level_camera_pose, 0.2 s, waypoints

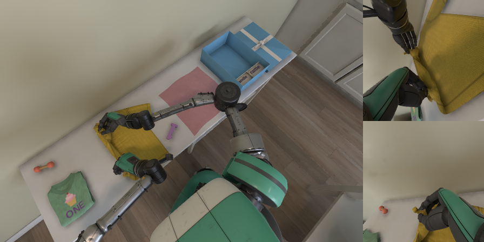R -339 687 200, -70 50 -51, -59 -1 80, 2, tips 15 40 123, 20 58 126, 4 58 125, -12 53 122, -28 54 109. L -229 713 40, -47 80 -38, 64 1 -77, 0, tips 17 -49 121, 17 -60 127, 4 -52 124, -12 -49 122, -28 -51 109. Base. Camera 759, 1 94 34, 100 -1 0
R415672300430550449441499580002t500500500i500500500m500500500r500500500l500500500 L443678260453580462564501423000t500500500i500500500m500500500r500500500l500500500 B500500500

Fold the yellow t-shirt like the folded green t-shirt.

R417674302426541447441499581000t501512496i500491497m500496498r500501500 L444680261450577460564501423000t502478488i502524491m500505497
